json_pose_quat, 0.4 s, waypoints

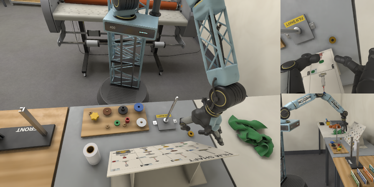R 727 481 98, -1 -1 -100, 10 99 -1, 40, tips 0 -33 158, 30 125 157, 0 31 160, -30 124 157. Base. Camera 1073 194 701, -66 0 -75, -13 99 11
{"arm": {"position": [0.727, 0.481, 0.098], "rotation": [0.004, -0.052, -0.999, 0.003], "gripper": 0.040, "thumb": [0.000, -0.033, 0.158], "index": [0.030, 0.125, 0.157], "middle": [0.000, 0.031, 0.160], "ring": [-0.030, 0.124, 0.157]}, "base": [0.000, 0.000, 0.000]}

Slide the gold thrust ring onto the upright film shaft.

{"arm": {"position": [0.731, 0.506, 0.052], "rotation": [0.002, -0.037, -0.999, 0.000], "index": [0.030, 0.124, 0.157], "ring": [-0.030, 0.125, 0.157]}}
